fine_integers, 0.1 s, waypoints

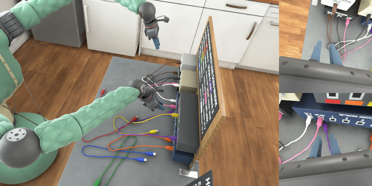R 983 90 76, 61 31 -73, 45 -89 0, 22. L 887 415 214, 39 2 -92, 6 -100 0, 22. Camera 968 -635 902, -10 68 -72, 97 23 8
98309,8964,7639,-26967,-6426,-10619,2196,88682,41495,21395,-30687,-906,-6296,2195

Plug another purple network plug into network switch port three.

98698,9093,7239,-27081,-6336,-10590,2196,88781,41459,21333,-30559,-862,-6377,2195
